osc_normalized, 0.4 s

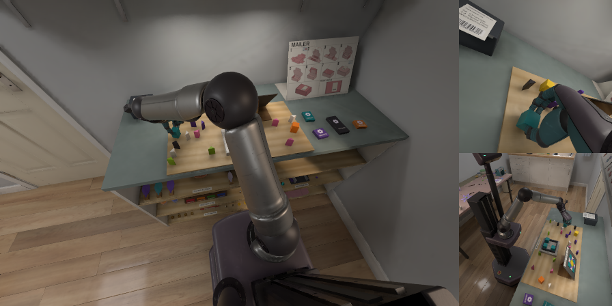R 575 289 885, 0 0 -100, 91 -41 0, 28, tips 15 24 124, 23 66 126, 6 66 125, -10 40 63, -21 39 57. Base. Head -12 54. Camera 14 141 1417, 57 -12 -81, -20 -98 0

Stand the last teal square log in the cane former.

[-0.090, -0.414, 0.272, -0.004, -0.003, 0.183, 0.73, 0.000, 0.000, 0.000, -0.001, -0.007, -0.003, 0.001, -0.014, -0.004, 0.001, -0.001, -0.028, 0.000, 0.000, -0.019, 0.000, 0.000, 0.000, 0.000, 0.000]
